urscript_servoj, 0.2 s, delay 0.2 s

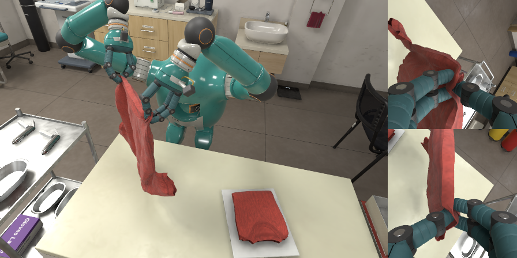R joints 156 76 -62 109 -72 100 -61, 451 -137 1179, 55 19 -81, 63 -73 26, 0, tips 0 -5 142, 12 6 145, -12 6 144. L joints 145 51 -59 68 -82 91 11, 611 26 1182, 43 -41 -80, 55 -58 59, 0, tips 0 6 143, 12 -6 145, -12 -5 144. Torso joints 320. Base. Camera 1054 224 1545, -75 -14 -64, -22 97 5
servoj([2.7210, 1.3307, -1.0835, 1.9013, -1.2653, 1.7465, -1.0709]) # right
rq_move(255) # right
set_thumb([0.000, -0.005, 0.142]) # right
set_index([0.012, 0.006, 0.145]) # right
set_middle([-0.012, 0.006, 0.144]) # right
servoj([2.5338, 0.8859, -1.0216, 1.1855, -1.4288, 1.5918, 0.1865]) # left
rq_move(255) # left
set_thumb([0.000, 0.006, 0.143]) # left
set_index([0.012, -0.006, 0.145]) # left
set_middle([-0.012, -0.005, 0.144]) # left
set_torso([0.320])
set_base([0.000, 0.000, 0.0000])

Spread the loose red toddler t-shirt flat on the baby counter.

servoj([2.7411, 1.2774, -1.1151, 1.8884, -1.2810, 1.8231, -1.0628]) # right
set_thumb([0.000, 0.015, 0.130]) # right
set_index([0.012, -0.013, 0.135]) # right
set_middle([-0.012, -0.011, 0.135]) # right
servoj([2.5256, 0.8756, -1.0254, 1.1592, -1.4175, 1.6072, 0.1731]) # left
set_thumb([0.000, -0.015, 0.130]) # left
set_index([0.012, 0.012, 0.135]) # left
set_middle([-0.012, 0.011, 0.136]) # left
set_base([0.000, 0.000, -0.0001])
